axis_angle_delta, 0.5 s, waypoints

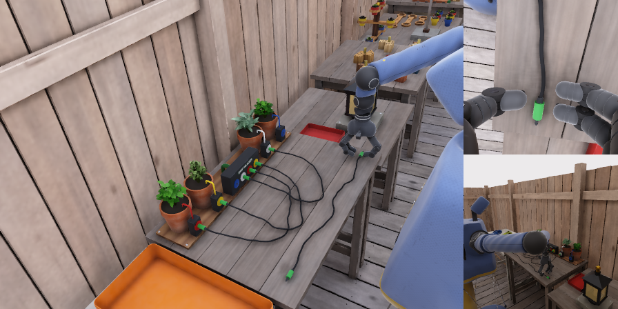R 550 -393 880, -1 1 -100, 95 30 -1, 33, tips 0 -28 159, 15 27 160, -15 27 160. Base. Camera -112 859 1913, 63 -52 -58, -70 -71 -12

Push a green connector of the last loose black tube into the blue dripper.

position: 0.3 -1.1 -1.3; rotation: -0.98 -0.01 0.21 0.5; gripper: 2.5; thumb: 0.0 0.2 -0.1; index: 0.0 -0.2 -0.1; middle: 0.0 -0.2 -0.1
base: 0.0 0.0 0.0
